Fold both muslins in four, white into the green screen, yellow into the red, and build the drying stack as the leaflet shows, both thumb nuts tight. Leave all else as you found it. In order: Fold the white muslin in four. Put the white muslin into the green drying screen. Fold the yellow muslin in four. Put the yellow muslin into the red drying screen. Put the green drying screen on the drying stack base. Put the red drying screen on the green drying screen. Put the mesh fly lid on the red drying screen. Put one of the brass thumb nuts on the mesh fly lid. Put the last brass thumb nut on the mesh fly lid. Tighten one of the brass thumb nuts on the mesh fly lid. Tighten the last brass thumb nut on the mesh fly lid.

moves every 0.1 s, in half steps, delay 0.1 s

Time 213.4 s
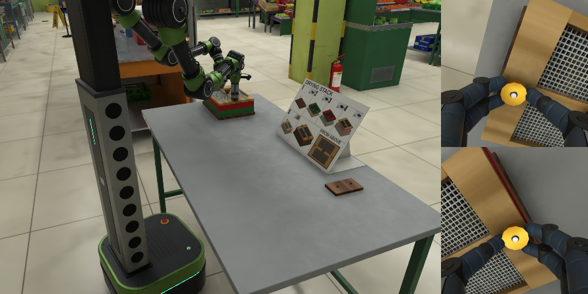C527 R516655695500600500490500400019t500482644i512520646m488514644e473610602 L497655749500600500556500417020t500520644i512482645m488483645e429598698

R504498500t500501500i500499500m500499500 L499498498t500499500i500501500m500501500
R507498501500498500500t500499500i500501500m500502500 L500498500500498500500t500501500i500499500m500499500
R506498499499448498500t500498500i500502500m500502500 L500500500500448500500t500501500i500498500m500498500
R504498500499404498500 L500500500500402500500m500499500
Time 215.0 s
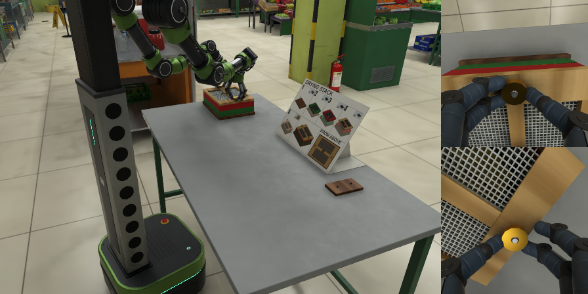C527 R517655694501600499584499445024t500481644i512530648m488514645e485598614 L497655749499600500599501512019t500520644i512482646m488485645e420610685

R501498508504644500500i500487497m500493497 L499500498499646498500
R502498505504646500500i500492498m500491496 L499500498499648498500t500488496i500510497
R503498503504648500500t500511496m500488496 L497500499499648498500
R503498503506630499500t500506498i500496499m500493498 L497500499497632499500t500493498i500505498m500504499
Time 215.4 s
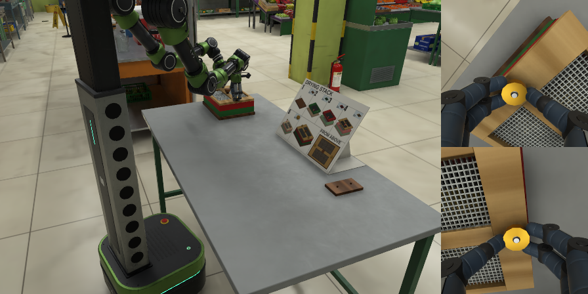C527 R517655695500600498513498401019t500482643i512522647m488515645e476608604 L497655749500600501573501432019t500520644i512483646m488485646e427601696

R503498503505590498500t500501500i500499500m500499500 L499500498497590499500t500499500i500501500m500501500
R503498501504530498500t500499500i500501500m500502500 L499500498497532499500t500501500i500499500m500499500
R502498499502462499500t500498500i500502500m500502500 L499500498500462500500t500502500i500497500m500497500
R500500500502408499500 L501502497500408500500t500502500
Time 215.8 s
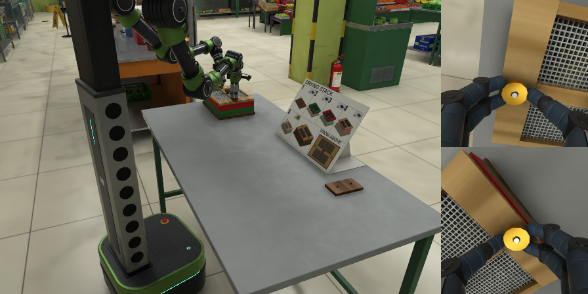C527 R517655696500600500480500402022t500481644i512523647m488516645e473610603 L497655750501600500546500411022t500522645i512482646m488484646e431595701

R499498498502374499500 L501500497500374500500
R499498498502358499500i500499500 L501500497499358498500m500499500
R500498500502352499500 L502500499499352498500
R498498501503350501500 L502500499499350498500
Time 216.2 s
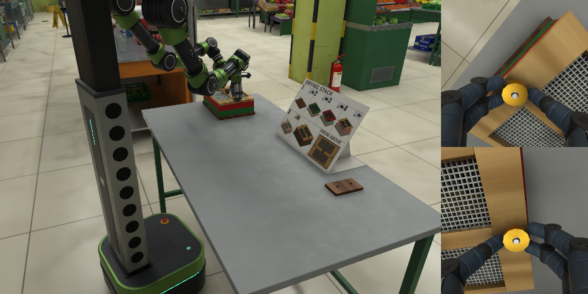C527 R517655695501600499541499409024t500480643i512524647m488517645e477607605 L497655750499600500590501457026t500523644i512480646m488481646e425603694

R498498501503350501500 L502500499501350497500
R498498501503368503500t500497502i500496499m500502501 L502500499501368497500t500500501i500502501m500501501
R497498503502410504500t500503500i500489497m500498500 L503500501503412497500t500497500i500502500m500502500
R496500506502468504500t500510497i500480495m500493498 L501500502503470497500t500492498i500507498m500506498
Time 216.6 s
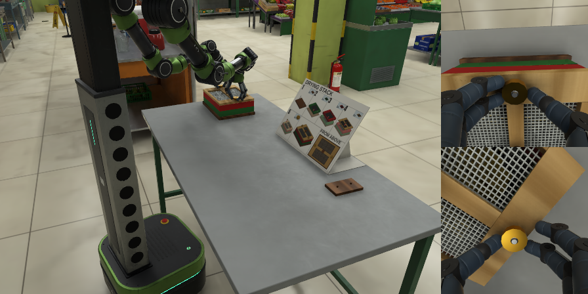C527 R518655694501600500594499465032t500478644i512535649m488518646e486596616 L497655749500600499594501535024t500523645i512481646m488482646e420610684

R496500511503534501500t500513496i500475494m500491497 L500502500501540497500t500486495i500511496m500511496
R495500513503586501500 L500502500500592500500
R496500511503620501500 L500500500500626500500t500490497i500509498m500507498
R498500510503636501500i500481495m500495498 L500500500502640499500t500489497i500509498m500508498
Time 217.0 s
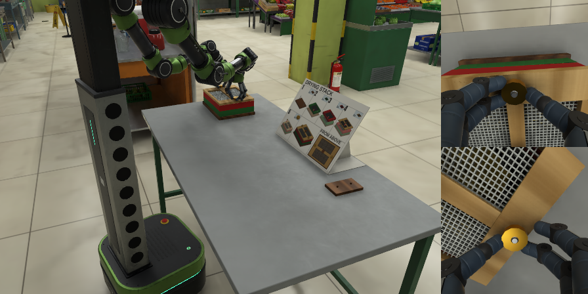C527 R517655694501600499584499445024t500481644i512529648m488514644e485598614 L497655749499600500599501512019t500520644i512482645m488485645e420610685

R501500508504644500500i500487497m500493498 L499500498501646497500t500488496i500510497
R502500505504646500500i500492498m500492497 L500500500499648498500
R504500505504648500500t500510497m500489497 L498502501497648499500
R504498505506630499500 L499500498497632499500
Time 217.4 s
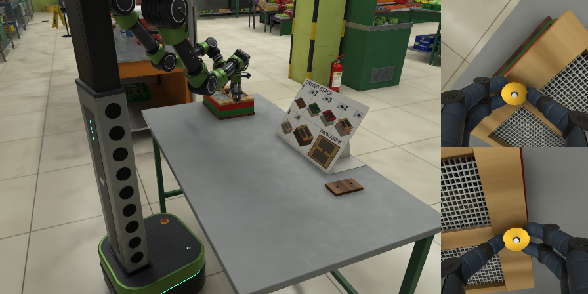C527 R517655695500600498522499403019t500482643i512522646m488515644e478607606 L497655749500600501580501439019t500520644i512483646m488485646e425603694

R503498503505590498500 L499500498497592499500
hold
hold
R502498499502508499500
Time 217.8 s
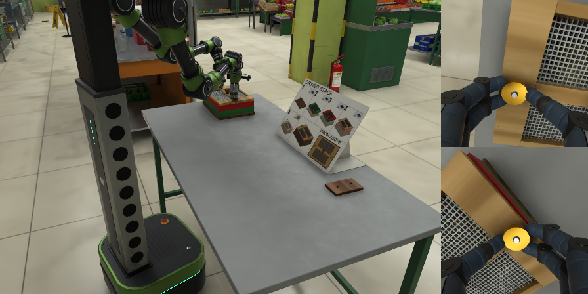C527 R517655696500600500474500403019t500482644i512522646m488514645e472610603 L497655749501600500542500409019t500520644i512483646m488485646e431595701

hold
Lt500489497i500508498m500507498
hold
Rt500506498i500497500m500493498 Lt500493498i500505499m500504499
R505498498500498500500t500501500i500499500m500499500 L503502497500498500500t500499500i500501500m500501500
R505498496500480500500t500499500i500501500m500501500 L503502497500482500500t500501500i500499500m500499500
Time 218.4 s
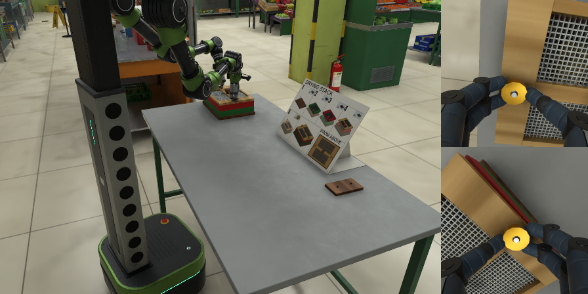C527 R517655696500600501473501404019t500482644i512522646m488514645e472610602 L497655749500600500541500409019t500520644i512483646m488485646e432595701

R505500496500440500500t500498500i500502500m500502500 L505502496500440500500t500503500i500498500m500498500
R505500496499400498500 L503504497500400500500i500498500
R503500497502372499500i500501500 L503504497500370500500
R501500497502358499500i500499500 L500502496499358498500t500501500
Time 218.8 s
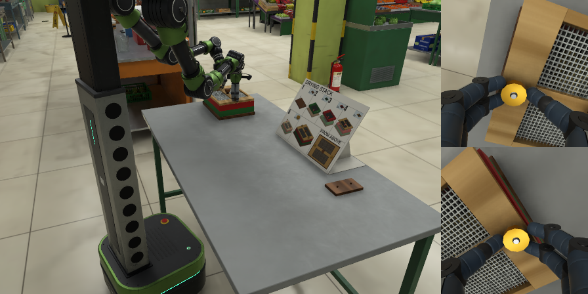C527 R517655695500600499505499400024t500479644i512524647m488518645e476608604 L497655750500600501567501426024t500522644i512480646m488481646e427601696

R499500498503352501500 L500502496498352496500
R498500501503350501500 L500502496498352496500
R497500499503350501500 L503502497498352496500
R497500499501366502500t500497501i500497499m500502501 L504502494500368496500t500503501i500499500m500499500
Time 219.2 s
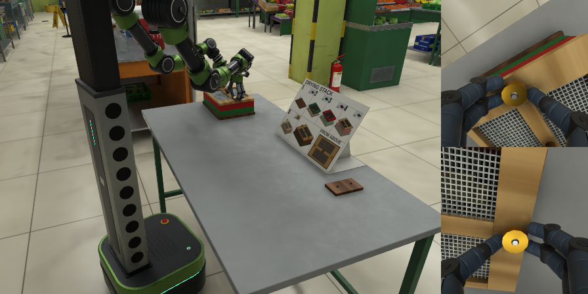C527 R518655695501600499566499425025t500479644i512524647m488518645e482603609 L497655750499600500599501485026t500523644i512478646m488481646e422607689

R496500500502410504500t500503500i500489497m500498500 L504502494501410497500t500497500i500503500m500503500
R497500503502468504500t500510497i500480495m500493498 L503502497503470497500t500492498i500507498m500507498
R497500508503536501500t500514496i500476494m500490497 L502504499502538499500t500486496i500510497m500510497
R497500512503588501500 L500504500500592500500t500489496i500510497
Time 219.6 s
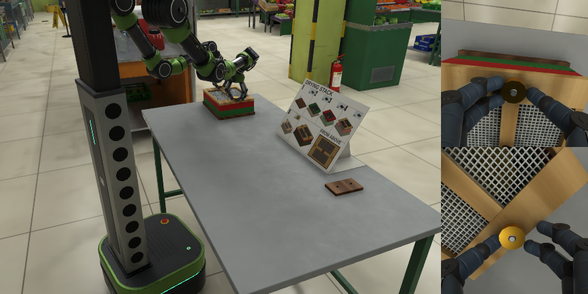C527 R518655693501600500595499468030t500478644i512534648m488515645e486596616 L498655749500600500593500537021t500520644i512480646m488484645e420611683

R498500510503622501500m500496499 L499502498500624500500t500489497i500512497m500508498
R501500508503636501500i500482496 L499502498499640498500
R503500507503644501500i500488497m500494498 L500502500499646498500
R504500505504646500500i500493498m500493497 L500502500499648498500t500489496
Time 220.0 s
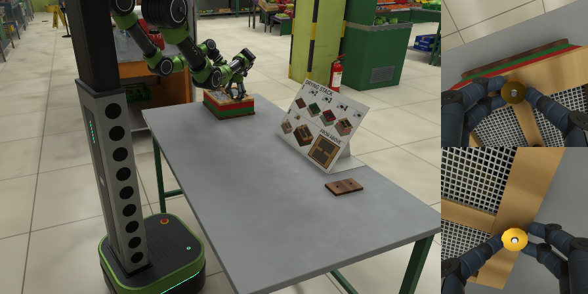C527 R517655694501600499566499425021t500480644i512523646m488513645e482603609 L497655749499600501599501485019t500520644i512481646m488485645e422607689

R506500504504648500500t500511496i500495499m500490496 L500502500499648498500
R506500504506630499500 L502502499497632499500
R506498504505590498500 L502502499497592499500
L503502497
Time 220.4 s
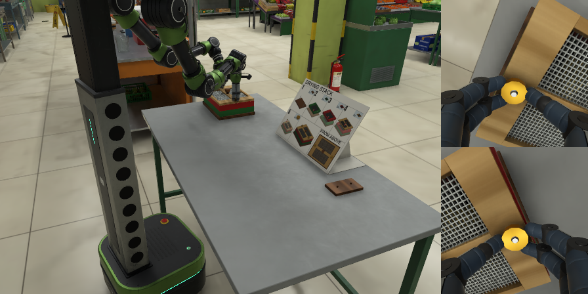C527 R517655695499600499494499400019t500481643i512521646m488513644e474609603 L497655749500600501560501420019t500520644i512482646m488486645e429598698

hold
hold
hold
R505498498
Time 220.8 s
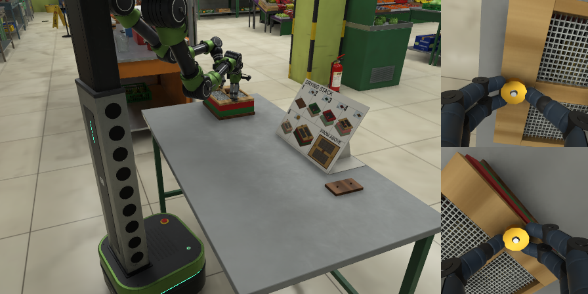C527 R517655696500600501474500403019t500482643i512521646m488514644e472610602 L496655749500600501542500409019t500520644i512481646m488486645e431595701

Rt500507498i500496499m500493498 L505502498t500493498i500506498m500504498
R507498497t500501500i500499500m500499500 L507502497t500499500i500501500m500501500
R509498496500482500500t500499500i500501500m500501500 L508502499499484498500t500501500i500499500m500499500
R507498497500442500500t500498500i500503500m500502500 L508502499499442498500t500503500i500498500m500498500
R507500497500400500500t500498500i500503500m500502500 L508504499499400498500t500503500i500497500m500498500
